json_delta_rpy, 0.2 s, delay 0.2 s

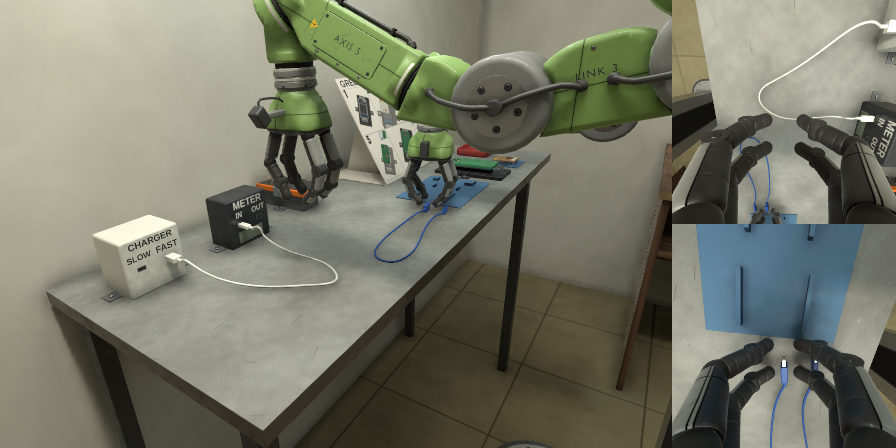R 421 -163 24, 0 -4 -100, -99 -12 0, 21, tips 18 -19 147, 18 19 147, -18 19 146, -18 -19 146. L 469 204 141, 0 0 -100, 100 -1 0, 26, tips 18 21 146, 18 -21 147, -18 -21 147, -18 21 147. Base. Camera 60 685 343, 55 -74 -38, -82 -57 -5

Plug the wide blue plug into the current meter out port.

{"right": {"position": {"x": -0.2, "y": -0.2, "z": -0.8}, "grip": 0.04, "thumb": {"thumb_x": 0.0, "thumb_y": 3.1, "thumb_z": 0.0}, "index": {"index_x": 0.0, "index_y": -3.5, "index_z": -0.5}, "middle": {"middle_x": 0.0, "middle_y": -2.0, "middle_z": 0.0}, "ring": {"ring_x": 0.0, "ring_y": 2.1, "ring_z": 0.0}}}
